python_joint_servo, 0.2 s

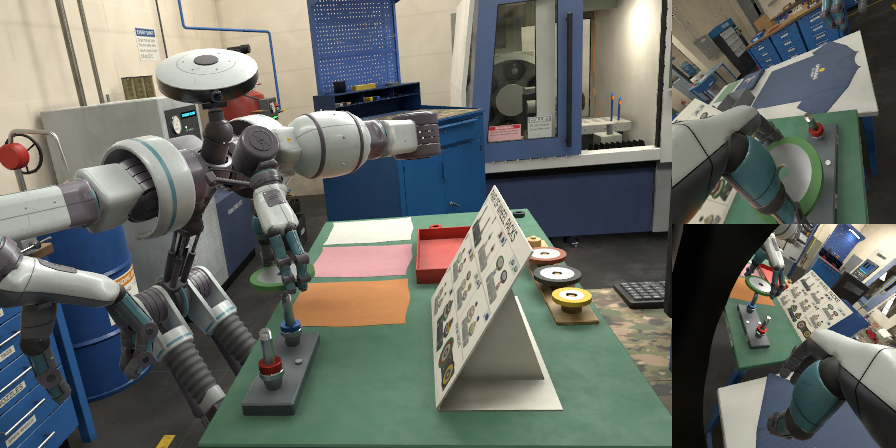R joints -10 94 53 80 127 -92 -74, 583 -656 226, 0 -1 -100, 32 95 -1, 58, tips 21 18 154, 30 97 155, 6 97 155. L joints 125 11 -83 124 61 -91 84, 505 -227 179, 0 -1 -100, -88 47 0, 117, tips 22 13 152, 29 -125 155, 6 -122 155. Torso joints 383. Base. Camera 1184 -946 546, -57 77 -28, 82 57 -11
right.servo_j([-0.181, 1.647, 0.922, 1.399, 2.218, -1.612, -1.284])
right.gripper.move(0.058)
right.move_thumb(0.021, 0.018, 0.154)
right.move_index(0.030, 0.097, 0.155)
right.move_middle(0.006, 0.097, 0.155)
left.servo_j([2.180, 0.187, -1.444, 2.161, 1.059, -1.581, 1.466])
left.gripper.move(0.117)
left.move_thumb(0.022, 0.013, 0.152)
left.move_index(0.029, -0.125, 0.155)
left.move_middle(0.006, -0.122, 0.155)
torso.move(0.383)
base.move(0.000, 0.000, 0.000)

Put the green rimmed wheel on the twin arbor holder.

right.gripper.move(0.059)
right.move_thumb(0.022, 0.018, 0.154)
left.servo_j([2.158, 0.188, -1.466, 2.166, 1.026, -1.573, 1.471])
left.gripper.move(0.102)
left.move_thumb(0.022, -0.015, 0.157)
left.move_index(0.028, -0.111, 0.158)
left.move_middle(0.007, -0.107, 0.155)
